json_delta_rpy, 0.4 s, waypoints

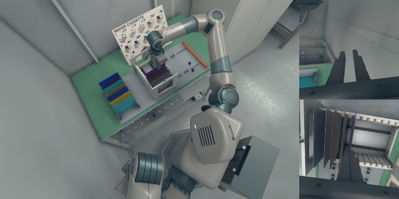R 505 -321 1049, 0 0 -100, 91 -42 0, 0. L 248 286 1304, 24 37 -90, 6 92 39, 20. Base. Camera 147 148 1948, 29 -25 -92, -83 -54 -12

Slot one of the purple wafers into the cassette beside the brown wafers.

{"right": {"position": {"x": -0.8, "y": 0.1, "z": -21.5}, "rotation": {"roll": 0.0, "pitch": 0.1, "yaw": 0.0}, "grip": 0.09}, "left": {"position": {"x": -0.2, "y": 0.4, "z": 0.0}, "rotation": {"roll": -0.1, "pitch": -0.1, "yaw": 0.0}}, "base": {"forward": 0.1, "left": 0.1, "turn_left": 0.0}}
